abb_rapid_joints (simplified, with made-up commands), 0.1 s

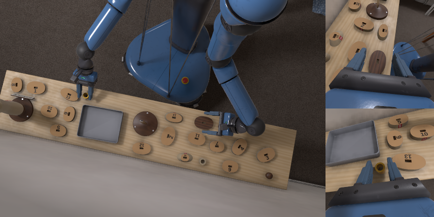R joints 8 -13 87 40 -34 126, 488 -189 38, 72 27 -64, 35 -94 0, 41. L joints 63 -4 85 41 -111 57, 299 345 74, 33 -69 -64, -90 -43 0, 72. Torso joints 743. Base. Camera 447 206 1389, -7 -5 -100, -54 84 0
T_ROB_R: MoveAbsJ [7.6,-12.9,86.7,40.4,-34.0,126.0], v10, fine, tool0;
T_ROB_R: g_MoveTo 40.5;
T_ROB_L: MoveAbsJ [62.9,-4.2,85.3,40.7,-111.3,57.4], v10, fine, tool0;
T_ROB_L: g_MoveTo 72.0;
Set_torso [743.0];
Set_base [0.0,0.0,0.0];

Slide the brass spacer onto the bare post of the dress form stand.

T_ROB_R: MoveAbsJ [7.6,-12.2,84.1,42.2,-32.6,123.8], v150, fine, tool0;
T_ROB_L: MoveAbsJ [62.8,-4.2,85.3,40.7,-111.3,57.3], v10, fine, tool0;
Set_base [0.2,-0.1,0.0];
